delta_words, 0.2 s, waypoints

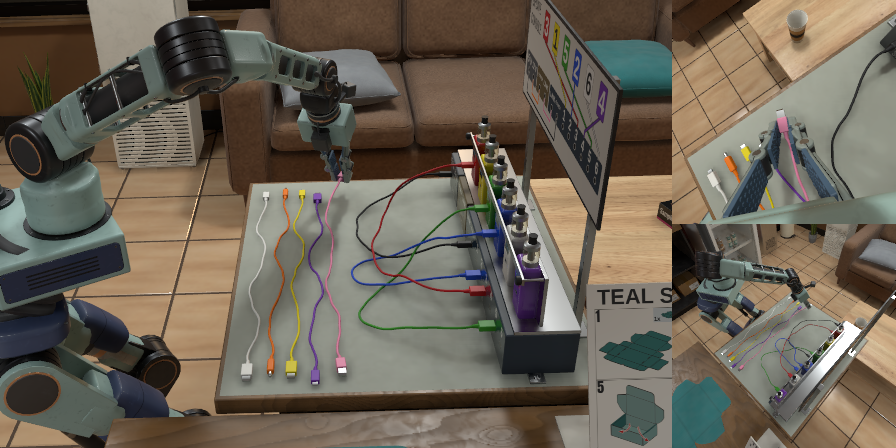R -13 784 1492, 15 90 40, 94 0 -34, 14. Base. Camera 1623, -1 52 85, 100 3 0

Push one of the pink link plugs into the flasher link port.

R right 1 up 11 away 1 cw 12 close 14
